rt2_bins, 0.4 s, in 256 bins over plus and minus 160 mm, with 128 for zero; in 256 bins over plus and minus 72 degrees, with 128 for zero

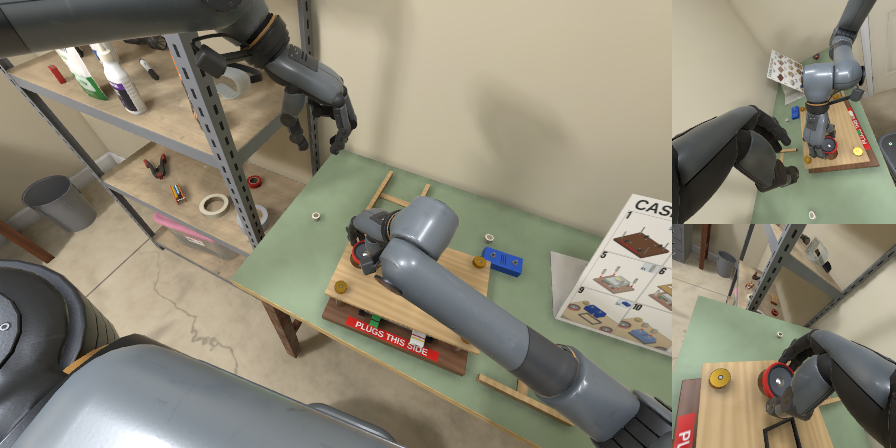R 449 77 964, -1 -1 -100, 68 73 -1, 51, tips 17 11 123, 26 79 125, 6 79 125, -13 42 57. L 470 178 1198, -1 0 -100, -34 94 0, 32, tips 17 -22 123, 26 -71 125, 6 -71 125, -13 -40 66. Base. Camera 120 25 1493, 57 20 -80, 34 -94 0

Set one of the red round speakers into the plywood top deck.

0 135 135 114 127 126 128 159 128 128 128 128 128 128 128 128 128 128 128 128 128 128 128 128 128 128 169 128 128 128 128 128 128 128 128 128 128 128 128 128 128 128
